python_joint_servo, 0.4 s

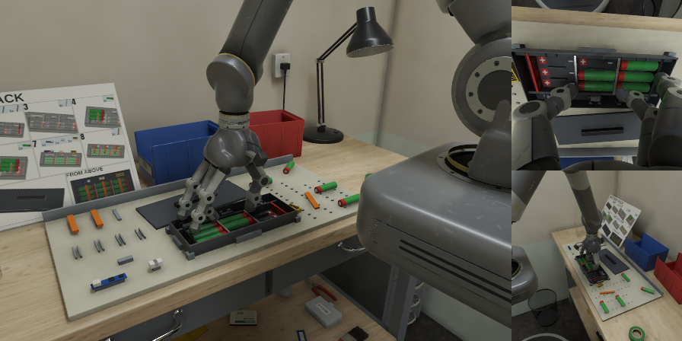R joints 4 33 18 123 -25 30 -64, 493 101 55, 0 4 -100, 12 99 4, 65, tips 0 -45 176, 30 99 174, 0 43 178, -30 99 174. Torso joints 835. Base. Camera -79 515 436, 71 -59 -39, -64 -77 1
arm.servo_j([0.074, 0.574, 0.316, 2.147, -0.440, 0.520, -1.113])
arm.gripper.move(0.065)
arm.move_thumb(0.000, -0.045, 0.176)
arm.move_index(0.030, 0.099, 0.174)
arm.move_middle(0.000, 0.043, 0.178)
arm.move_ring(-0.030, 0.099, 0.174)
torso.move(0.835)
base.move(0.000, 0.000, 0.000)

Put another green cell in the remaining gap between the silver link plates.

arm.servo_j([0.080, 0.564, 0.322, 2.148, -0.438, 0.531, -1.121])
arm.gripper.move(0.067)
arm.move_thumb(0.000, -0.047, 0.176)
arm.move_index(0.030, 0.124, 0.158)
arm.move_middle(0.000, 0.044, 0.178)
arm.move_ring(-0.030, 0.122, 0.159)
